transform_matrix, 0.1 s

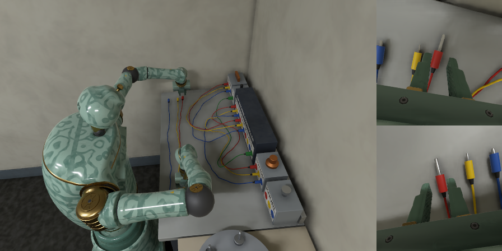R 395 -112 51, -4 -39 -92, -99 12 0, 24. L 480 661 51, 4 39 -92, 99 -11 0, 24. Base. Camera 354 -653 989, 8 73 -68, 98 -17 -7
right matrix: -0.107 -0.993 -0.044 0.395 -0.914 0.116 -0.388 -0.112 0.391 -0.001 -0.921 0.051; gripper: 0.024
left matrix: 0.103 0.994 0.043 0.480 0.916 -0.112 0.385 0.661 0.388 -0.001 -0.922 0.051; gripper: 0.024
base: 0.000 0.000 0.000

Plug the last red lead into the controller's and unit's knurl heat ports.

right matrix: -0.107 -0.993 -0.045 0.394 -0.914 0.116 -0.388 -0.112 0.391 -0.001 -0.921 0.049
left matrix: 0.103 0.994 0.044 0.481 0.915 -0.112 0.387 0.661 0.390 0.000 -0.921 0.049
